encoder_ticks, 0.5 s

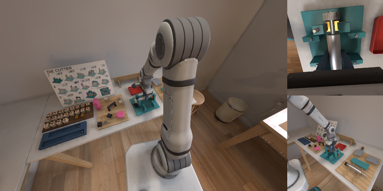R joints -3 18 123 1 40 78, 479 25 82, -1 1 -100, 97 25 0, 29. Torso joints 428. Base. Camera 1 135 657, 65 -13 -75, -19 -98 0
2013,2249,3449,2062,2499,2934,29,428,0,0,2048

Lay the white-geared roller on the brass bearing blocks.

2014,2276,3460,2065,2461,2930,0,428,0,0,2048
